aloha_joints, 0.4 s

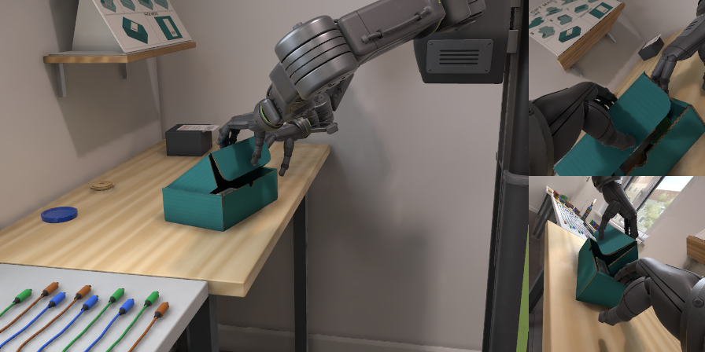R joints 63 45 -110 111 -33 -23 104, 442 -20 847, 24 41 -88, 59 66 47, 61, tips 12 3 105, 18 76 105, 3 77 104, -11 76 102, -23 78 91. L joints 70 55 -104 125 -1 -45 83, 474 98 910, 32 -17 -93, -82 45 -36, 60, tips 12 -2 104, 18 -75 106, 3 -75 106, -11 -76 102, -23 -77 91. Torso joints 756. Base. Camera 109 1321 1221, 24 -93 -28, -97 -24 -3
[1.216, 0.953, -1.820, 2.182, -0.012, -0.787, 1.449, 0.75, 0.012, -0.002, 0.104, 0.018, -0.075, 0.106, 0.003, -0.075, 0.106, -0.011, -0.076, 0.102, -0.023, -0.077, 0.091, 1.104, 0.781, -1.914, 1.940, -0.568, -0.400, 1.814, 0.76, 0.012, 0.003, 0.105, 0.018, 0.076, 0.105, 0.003, 0.077, 0.104, -0.011, 0.076, 0.102, -0.023, 0.078, 0.091, 0.756, 0.000, 0.000, 0.000]

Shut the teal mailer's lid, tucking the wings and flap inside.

[1.184, 0.898, -1.822, 2.082, -0.012, -0.746, 1.451, 0.73, 0.012, -0.004, 0.104, 0.018, -0.076, 0.106, 0.003, -0.075, 0.106, -0.011, -0.076, 0.102, -0.023, -0.078, 0.091, 1.114, 0.767, -1.929, 1.925, -0.545, -0.396, 1.810, 0.74, 0.013, 0.003, 0.105, 0.017, 0.076, 0.105, 0.003, 0.074, 0.106, -0.011, 0.076, 0.102, -0.023, 0.078, 0.091, 0.755, 0.000, 0.000, 0.001]
